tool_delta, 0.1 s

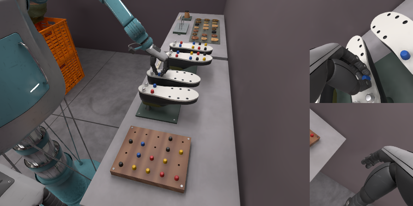R -199 346 96, 0 100 0, 94 0 -34, 96, tips 15 -12 123, 21 106 124, 4 106 125. L 16 465 713, 0 100 0, -99 0 11, 7, tips 15 -34 124, 24 -56 126, 6 -57 125. Base. Camera 586, -1 68 73, 100 1 0

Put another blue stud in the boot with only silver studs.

R500500500 L500500501500500500493t500497499i499502499m500502499 B500500500
